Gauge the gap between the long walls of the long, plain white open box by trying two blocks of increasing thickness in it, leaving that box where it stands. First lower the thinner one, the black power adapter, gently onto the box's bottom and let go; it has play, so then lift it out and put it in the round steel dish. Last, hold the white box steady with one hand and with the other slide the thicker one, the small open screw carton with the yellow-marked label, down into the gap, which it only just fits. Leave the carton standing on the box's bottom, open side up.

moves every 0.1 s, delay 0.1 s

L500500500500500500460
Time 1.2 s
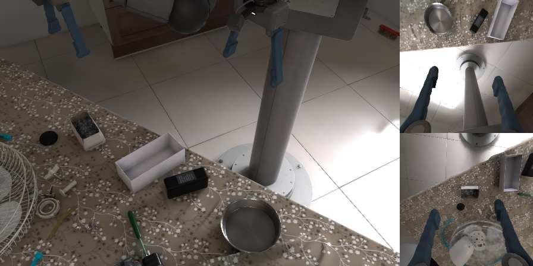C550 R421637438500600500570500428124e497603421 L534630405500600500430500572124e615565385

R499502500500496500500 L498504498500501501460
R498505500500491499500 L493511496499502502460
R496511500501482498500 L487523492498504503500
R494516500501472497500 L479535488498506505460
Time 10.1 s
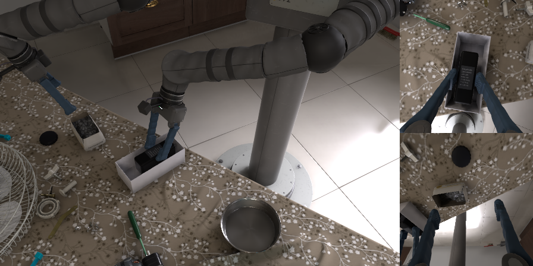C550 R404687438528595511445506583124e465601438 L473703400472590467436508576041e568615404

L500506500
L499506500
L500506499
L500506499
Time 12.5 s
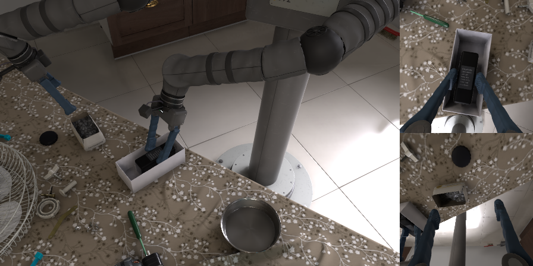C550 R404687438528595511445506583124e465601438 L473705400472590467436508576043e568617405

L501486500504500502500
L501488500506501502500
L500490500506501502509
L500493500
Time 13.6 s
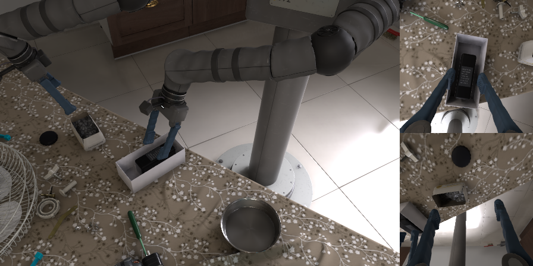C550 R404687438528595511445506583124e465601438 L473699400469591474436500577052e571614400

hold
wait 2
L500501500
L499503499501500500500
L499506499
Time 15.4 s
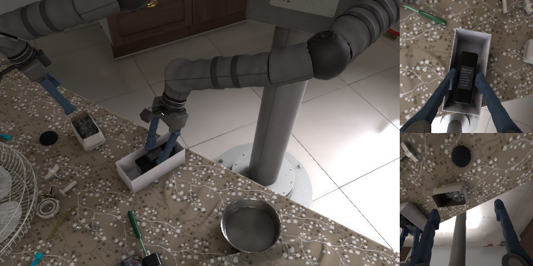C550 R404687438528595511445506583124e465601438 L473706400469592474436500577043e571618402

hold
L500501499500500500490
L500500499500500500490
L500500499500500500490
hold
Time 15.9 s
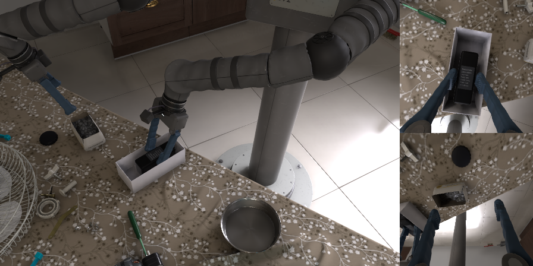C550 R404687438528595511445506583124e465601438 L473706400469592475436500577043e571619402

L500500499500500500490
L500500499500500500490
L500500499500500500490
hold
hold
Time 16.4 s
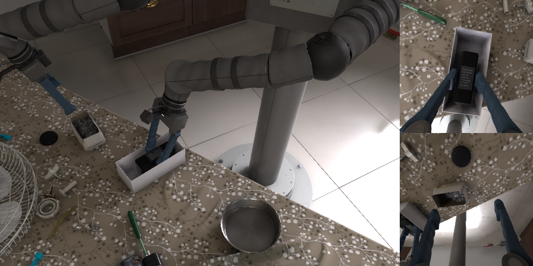C550 R404687438528595511445506583124e465601438 L473706400469592475436499577041e571619402

L500494500
L500488500
L500481501
L500477501
L501466501
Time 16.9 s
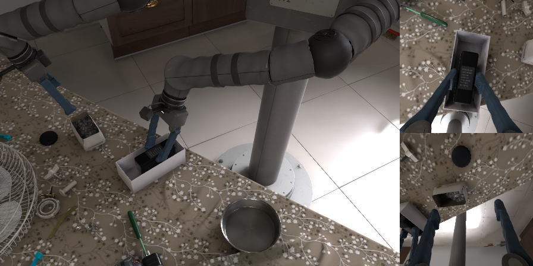C550 R404687438528595511445506583124e465601438 L473702400469592475436500577041e571617401

L503456499e506474491
L512452493500498500500
L522457483500495500500
L535472471500492500500
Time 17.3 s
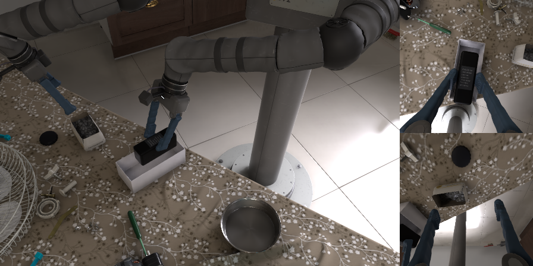C550 R404687438528595511445506583124e465601438 L475688399469592474435500576041e573608398

L544488463501490499500
L550499458501488499500
L552502456501488499500
L552502456501488499500e544497475
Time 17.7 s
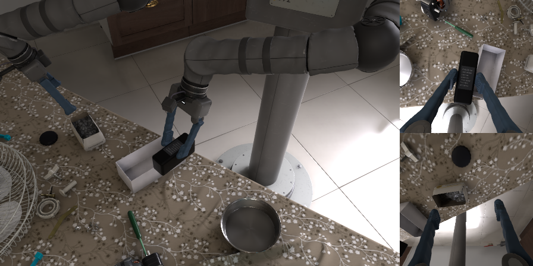C550 R404687438528595511445506583124e465601438 L490683386472592471426499568041e585601389

L552502456501488499500
L552503457501488499500
L552503457501488499500
L552502457500488499500
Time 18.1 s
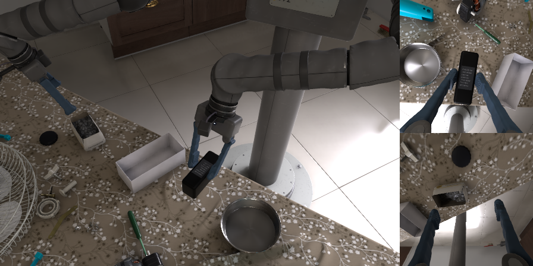C550 R404687438528595511445506583124e465601438 L509684371477592469417499556041e601600380

L552502456500488499500
L550503458500488499500
L548504460501489499500e538503491
L539510468501491499500
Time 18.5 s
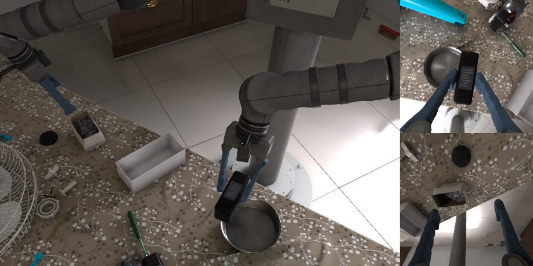C550 R404687438528595511445506583124e465601438 L527686356483592466410499544041e616599376

L530515476500493499500
L518519485
L509519492500498500500
L504514497500499500500
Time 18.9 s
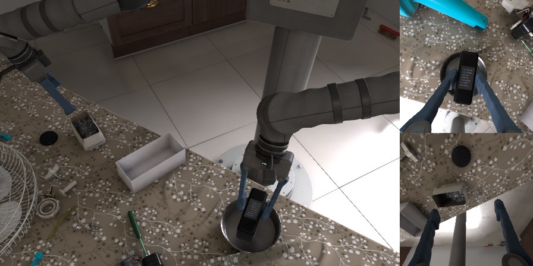C550 R404687438528595511445506583124e465601438 L537691348486593466407500537041e624602374

hold
hold
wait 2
L499501500
L499503500
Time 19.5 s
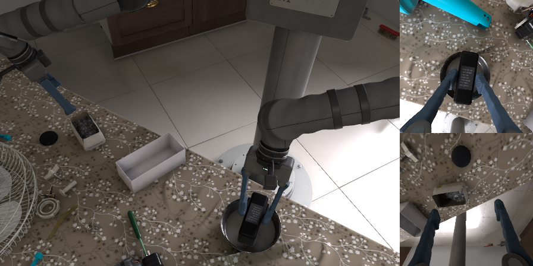C550 R404687438528595511445506583124e465601438 L537694348486593465407500536041e625604374

L499505499
L499506499
L499506500
L500506500
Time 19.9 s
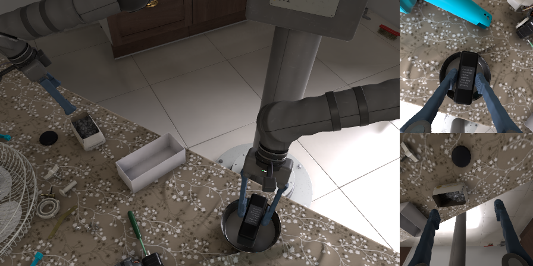C550 R404687438528595511445506583124e465601438 L537696347486593465407500536041e624605374

L500505500
L500505500
L500505500
L500506501
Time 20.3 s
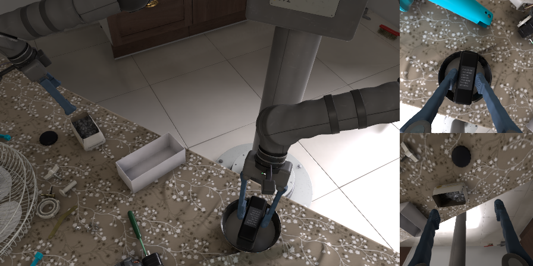C550 R404687438528595511445506583124e465601438 L537698347486593465407500536041e624607374

L500506500
L500506500
L500506499
L500506500
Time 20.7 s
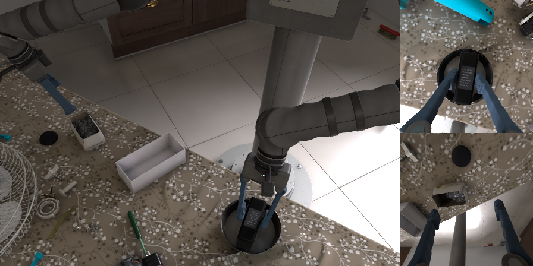C550 R404687438528595511445506583124e465601438 L537700348486593466407500536041e623608374

L500499500
hold
hold
hold
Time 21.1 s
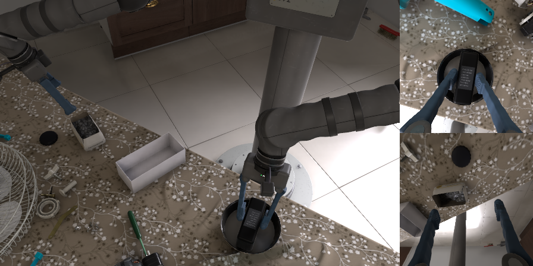C550 R404687438528595511445506583124e465601438 L537700348486593465407500536041e623608374

hold
hold
L500500499500500500529
hold
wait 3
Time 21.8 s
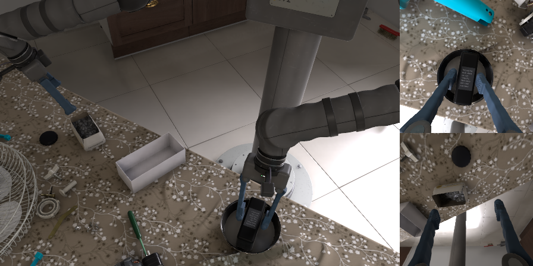C550 R404687438528595511445506583124e465601438 L537700347486593465407500536054e623608374

hold
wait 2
R502502497497500504500 L500491501
R505504493494500509500 L499480502500500500536
R510508487489500516500 L495466507499501501500
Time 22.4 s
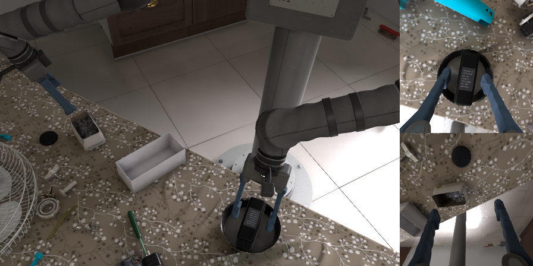C550 R404687438527596511445506583124e466600438 L537700347486593465407500537070e623608374

R513510482485500522500 L490461517499503501500
R515512479482500527500 L480470532499507502500
R517512478480500529500 L471484546499510502500
R516516480481501529500 L465497554498512502500
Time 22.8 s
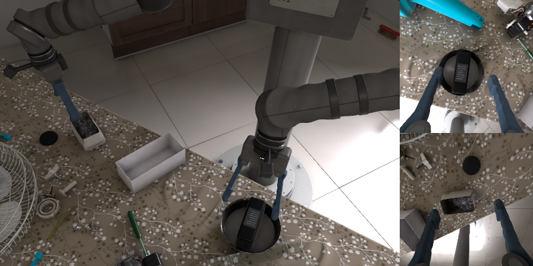C550 R408690432505600494443508582124e482595428 L534688352484592465408499540106e623600374

R513519483484501526500 L463501557498512502500
R509522490489501518500 L463502558498512502500
R505520494493501511500 L463502558498512503500e467506509
R502515498 L463502558497513503500
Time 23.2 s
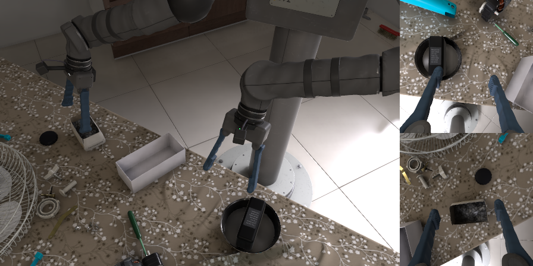C550 R413697426475593474441506580124e500597420 L521687372477591465415498552106e613599376

L464502558497513503500
R500502499 L464502557496513503500
L463502557496512503500
L464504557496512503500
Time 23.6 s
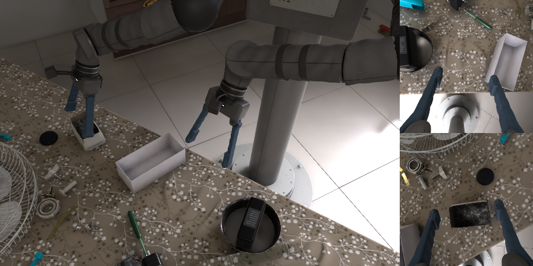C550 R414700425470591471441506581124e502601420 L508688392469589466424498565106e600601381

L465507554496511503500e461510522
L472516545497509503500
L479524533498507502500
L488528520
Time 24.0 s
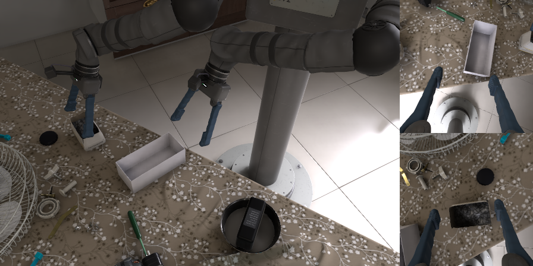C550 R413700425471591471441506581124e502601420 L496690410461586466433499574106e585604388

L494526510
L498517504500501501500
hold
L500502500
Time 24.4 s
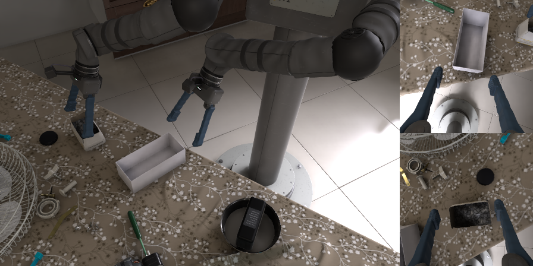C550 R413700425471591471441507581124e502601420 L493699416459585467436499577106e581610392

hold
hold
R500506500500499501500 L496505497
R499513500 L493510495
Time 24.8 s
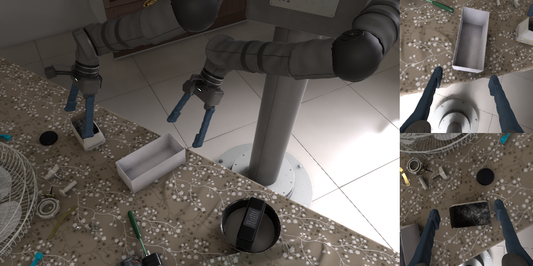C550 R413700425471591471441507581124e502601420 L493700416459585467436499577106e581610392

R500519500 L489515492
R499520500500499500500 L488516491
R500519500 L487517489
R500517500 L487518490
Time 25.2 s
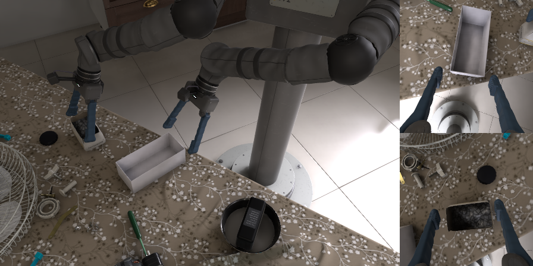C550 R413706425470591471440506580124e502606420 L489705413459585467436499577106e580614393

R500512500 L488517490
R500506500 L490514493
L493509494499500500500
hold
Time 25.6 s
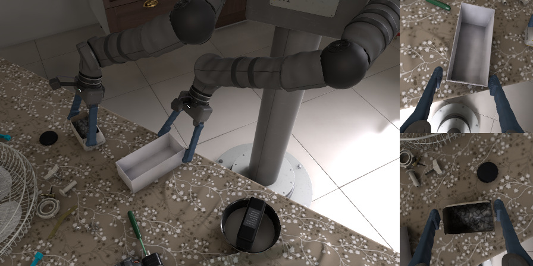C550 R413710425471591471440506580124e501609420 L485710409459585467436499577106e578618395

hold
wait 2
R500500500500500500460 L500500500500500500474
R500500500500500500460
R500500500500500500460
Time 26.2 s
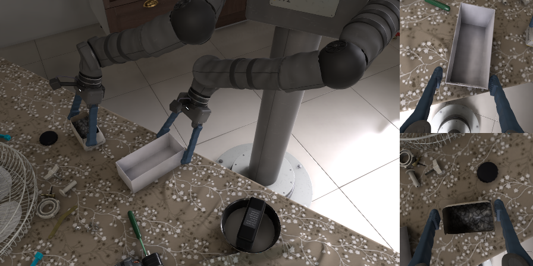C550 R413710425471591471440506580124e501610420 L484711409459585466436500577106e578619396

hold
hold
R500500500500500500460
R500500500500500500490
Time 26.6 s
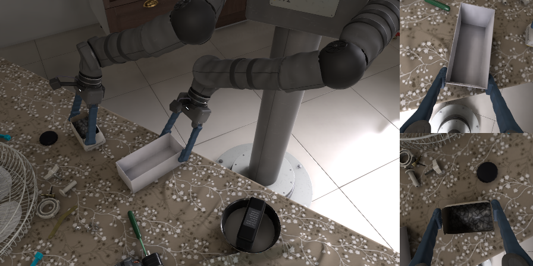C550 R413710425470591471440506580110e501610420 L484711409459585466436500577083e578619396

R500500500500500500490
R500500500500500500490
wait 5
R500491500e499490500
R500481500e500482499
R500463499e503469499
R502449499500499500500e506462499
R509446495500493500500e510459500
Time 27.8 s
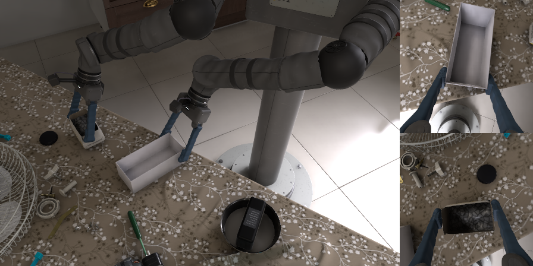C550 R413705425470591471440506580110e501605420 L484711409459585466436500577083e578619396

R518453490500485500500e511461501
R528469483500477500500e511470501
R534484479500472500500e510479501
R538495478500470500500e509486501
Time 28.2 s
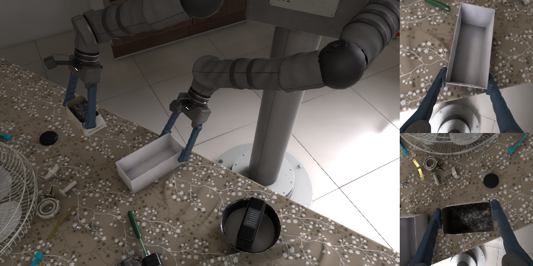C550 R418689422474591467429506570110e506592420 L484711409459585466436500577083e578619396

R538498477499469500500e508488501
R538498477499469500500e507489501
R538498478500469500500e507489501
R539498478500469500500e508489501
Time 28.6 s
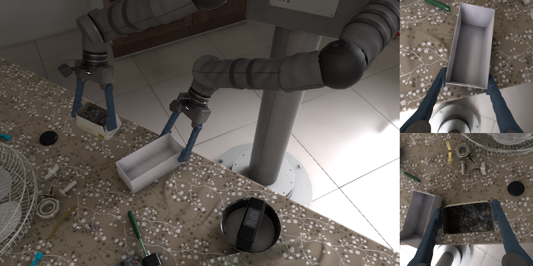C550 R431688415487590459408505540110e509588420 L484711409459585466436500577083e577619396

R538498478500469501500e508489501
R538498479500469500500e508490501
R538498479500469500500e508491501
R538498479500469500500e509492501
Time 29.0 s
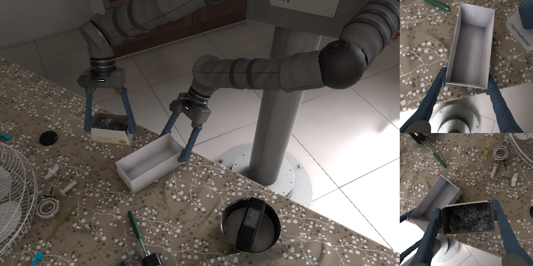C550 R445688407502590457400504503110e512584420 L484711409459585466436500577083e577619396

R538498479500469501500e510492501
R538498479500469501500e511493501
R537498480500470501500e511494501
R535500481500472501500e510497500
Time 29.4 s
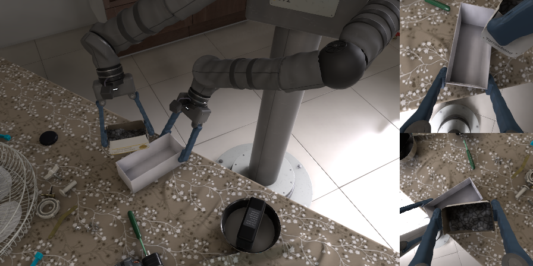C550 R458688400517591461406503466110e516582420 L484711409459585466436500577083e577619396

R530502483500475501500e504493501
R523507488500481500500e496493502
R514511492500488500500e493497501
R507509497500494500500e495501500
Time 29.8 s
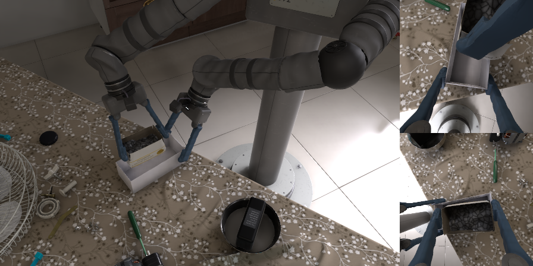C550 R470689393528591469421503438110e518580421 L484711409459585466436500577083e577619396

Re498501500
hold
hold
hold
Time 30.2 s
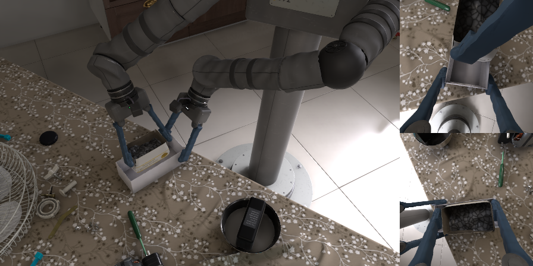C550 R471692393529591470425503434110e517580421 L484711409459585466436500577083e578619396

R500500501
R500501501500500499500
R500502501500500498500
R500502501
R500502501
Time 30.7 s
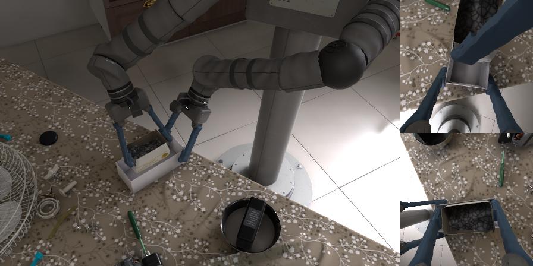C550 R471692393530590470425504434110e516581421 L484711409459585466436500577083e578619396

R500502501
R500502500
R500502500
R500502500
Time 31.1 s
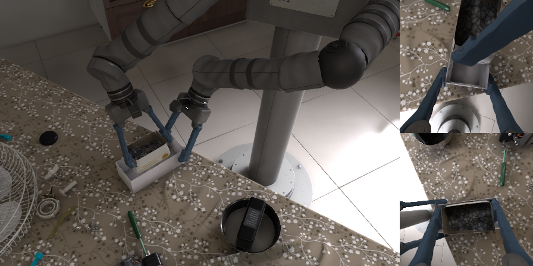C550 R472694393531590470425504434110e515581421 L484711409459585466436500577083e578619396

R500503500
R499504500
R499505500
R499505501
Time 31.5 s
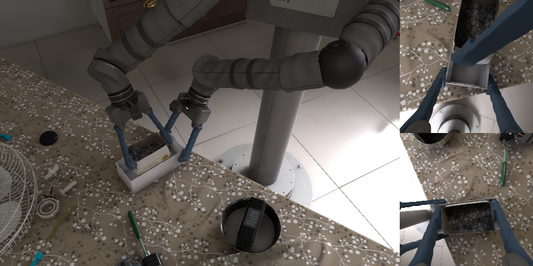C550 R472695393531590470425504434110e515583420 L484711409459585466436500577083e578619396

R500505501
R500505500
R500505500
R500506500
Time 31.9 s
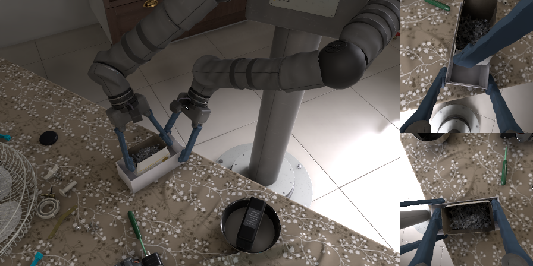C550 R471698393531590470425504434110e514584420 L484711409459585466436500577083e578619396

R500506501
R500506500
R499505500
R499505500
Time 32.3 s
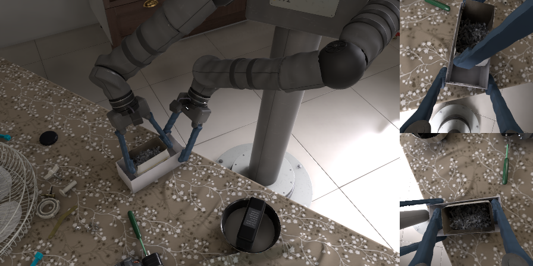C550 R471700393531590470425504434110e513586420 L484711409459585466436500577083e578619396

R499505500
R500505500
R500506500
R500506501
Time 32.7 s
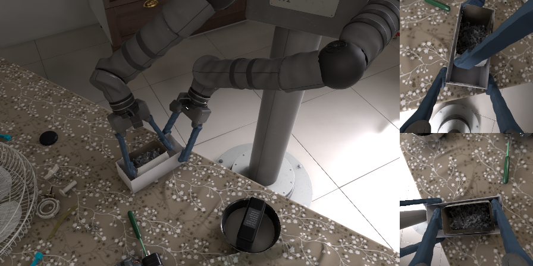C550 R471702393531590470425504434110e513588419 L484711409459585466436500577083e578619396

R499506501
R499505500
R499505500
R500505500
